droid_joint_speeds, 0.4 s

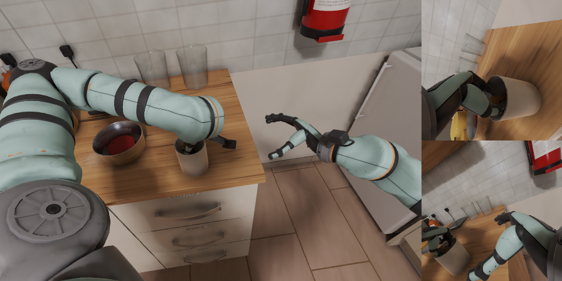R joints 74 24 -67 83 -80 22 -146, 473 189 126, -48 81 -34, 86 52 0, 81, tips 13 -20 98, 18 99 98, 4 100 99. L joints 62 86 -60 140 111 -142 157, 365 361 87, -23 25 -94, -74 -67 0, 14, tips 13 -20 105, 12 -56 105, 6 -37 53. Torso joints 232. Camera 132 54 496, 50 47 -73, 61 -78 -9

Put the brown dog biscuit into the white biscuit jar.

[0.00, 0.00, 0.00, 0.00, 0.00, 0.00, 0.00, 0.00, 0.000, 0.000, 0.000, 0.000, 0.000, 0.000, 0.000, 0.000, 0.000, 0.00, 0.00, 0.00, 0.00, 0.00, 0.00, 0.00, 0.79, 0.000, 0.002, 0.000, 0.000, -0.006, 0.001, 0.000, 0.000, 0.003, 0.000]
